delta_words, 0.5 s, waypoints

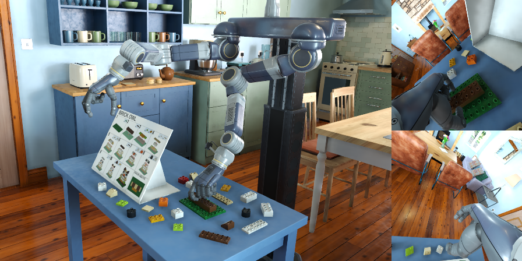R -321 300 1216, 0 100 0, -96 0 -29, 60, tips 15 10 124, 24 84 125, 6 84 125, -10 40 67, -21 39 60. L 45 611 1187, -1 100 0, 80 0 60, 25, tips 16 -19 107, 17 -75 108, 6 -44 68, -10 -41 60, -22 -40 54. Base. Camera 641, 1 28 96, 100 -3 0

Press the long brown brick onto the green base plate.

R right 0 tipaway 0 open 1t500500500i500501500m500500500l500500500 L up 3 cw 1 close 4t500497500i500504500m500500507r500500506l501501504 B500500500
